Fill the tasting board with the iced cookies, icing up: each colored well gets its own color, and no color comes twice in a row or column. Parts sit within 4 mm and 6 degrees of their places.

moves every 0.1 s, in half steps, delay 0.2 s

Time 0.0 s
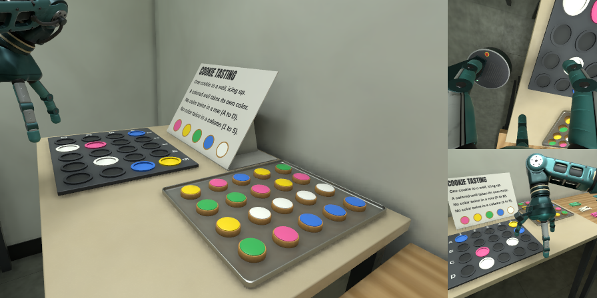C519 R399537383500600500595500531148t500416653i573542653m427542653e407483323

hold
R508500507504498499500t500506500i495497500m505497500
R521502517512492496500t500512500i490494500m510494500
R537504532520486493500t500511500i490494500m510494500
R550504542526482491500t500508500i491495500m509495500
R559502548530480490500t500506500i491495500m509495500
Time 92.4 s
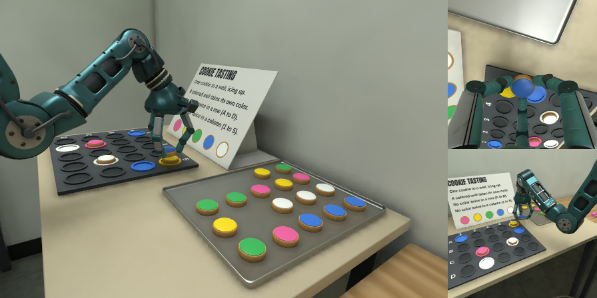C519 R464555408501600500407501464040t500473652i525515652m476514652e417530351

R462532506
R478528504
R491520502
hold
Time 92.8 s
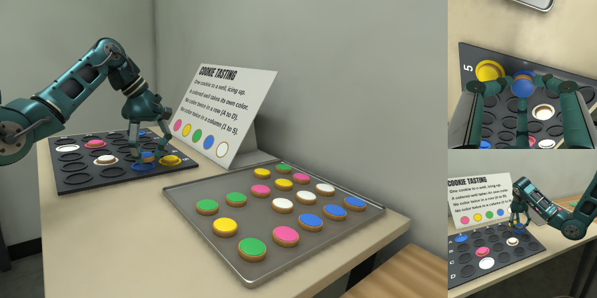C519 R453561409501600500407501464040t500473652i525515652m476514652e413531348

R500504500
hold
hold
hold
R500504500
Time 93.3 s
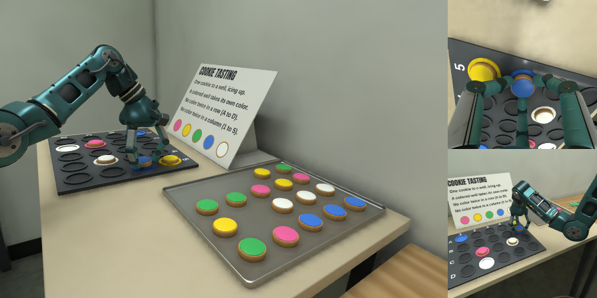C519 R453563410500600500407501464040t500473652i525515652m476514652e412531347

R502508499t500505498i493495497m506497498
R502508499t500502499i498498499m502499499
Rt500499500i501500500m499500500
Rt500499500i501501500m499501500
Rt500498500i502501500m499501500
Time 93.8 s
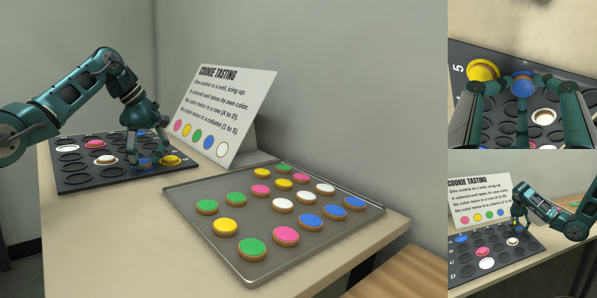C519 R453564410501600500407501464041t500472652i526515652m475514652e412531347

Rt500498500i502501500m498501500
hold
Ri502501500
Rt500498500i503502500m499501500
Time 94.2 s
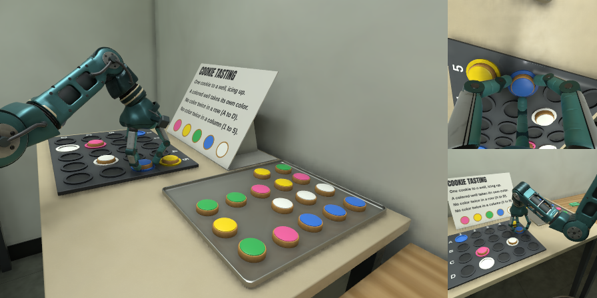C519 R453564410501600500407501464045t500470652i527516652m474515652e412531347

R500496500
R500492500t500498500i501501500m499501500
R500484500t500498500m498501500
R502476499i500500501
R510466490
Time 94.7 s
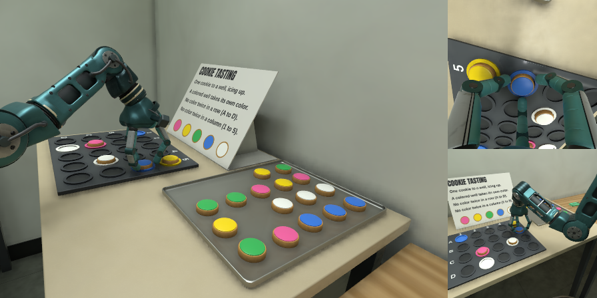C519 R453563409500600500407500464050t500467652i530517652m472516652e412531347

R525464476498504501500m499500501
R546468455498508501500
R566476437500510500500
R576486425500510500500
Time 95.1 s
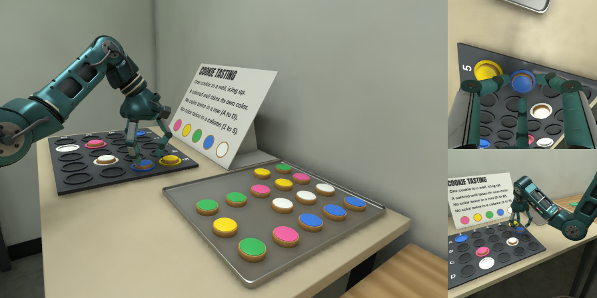C519 R456556406500600500406500466053t500466652i530518653m470517652e415531348

R577492423500512500500
R577498423500512500500
R579502425500512500500
R579508425499512498500
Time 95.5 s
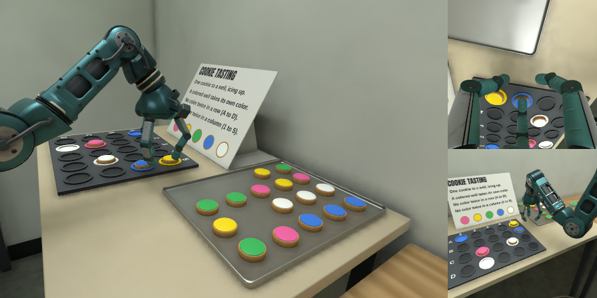C519 R469554393500600500404500472053t500466652i530517653m470517653e417531345

R577510426499512498500
R571514431499510498500
R562514440499510498500
R549516452499508498500
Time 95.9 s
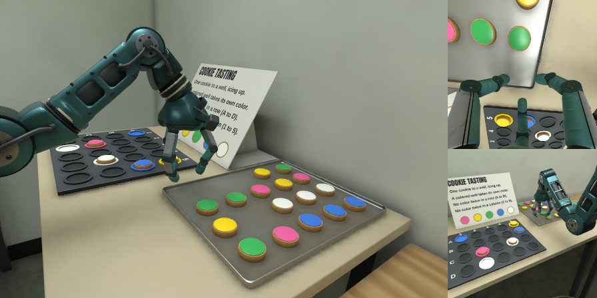C519 R487555376499600500402500481053t500466652i530517653m470517653e424531341

R538516464499506498500
R523516477
R512514489
R502508496
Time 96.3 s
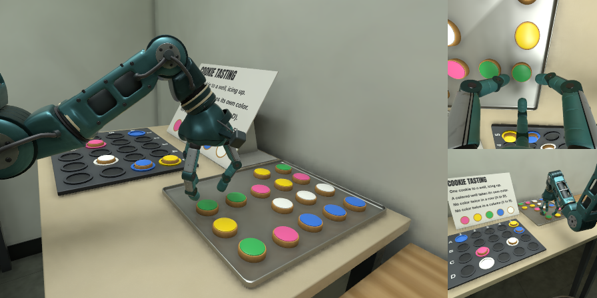C519 R497559367500600500401500486053t500466652i530517653m470517653e426530339

R499504498
R500500500
hold
hold
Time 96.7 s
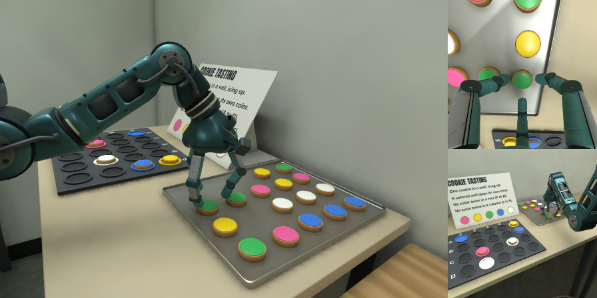C519 R498560366500600500401500486053t500466652i530517653m470517653e426530339

R500516500
R500530500
R497534500
R500524500t500502501i497498500m503498500
R500514500t500504501i495497500m505497500
